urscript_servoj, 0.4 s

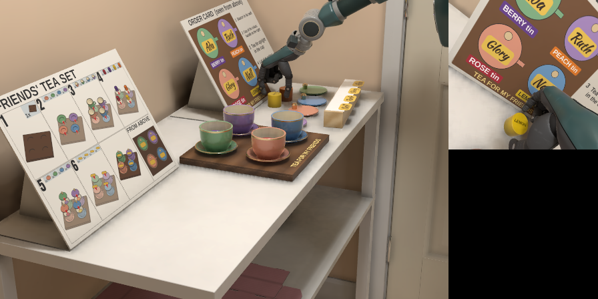R joints 38 75 -67 70 78 -23 14, 508 -553 823, -1 0 -100, 98 -22 -1, 35, tips 15 12 125, 15 80 125, 7 44 74, -10 40 66, -21 39 60. Torso joints 767. Base. Camera 141 1422 1433, 24 -90 -36, -97 -25 -2
servoj([0.6561, 1.3011, -1.1731, 1.2202, 1.3559, -0.3996, 0.2359])
rq_move(163)
set_thumb([0.015, 0.012, 0.125])
set_index([0.015, 0.080, 0.125])
set_middle([0.007, 0.044, 0.074])
set_ring([-0.010, 0.040, 0.066])
set_little([-0.021, 0.039, 0.060])
set_torso([0.767])
set_base([0.000, 0.000, 0.0000])

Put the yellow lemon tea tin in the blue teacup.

servoj([0.6561, 1.3003, -1.1732, 1.2189, 1.3543, -0.3993, 0.2366])
rq_move(207)
set_thumb([0.015, 0.025, 0.125])
set_index([0.015, 0.068, 0.125])
set_middle([0.007, 0.044, 0.073])
set_ring([-0.010, 0.040, 0.065])
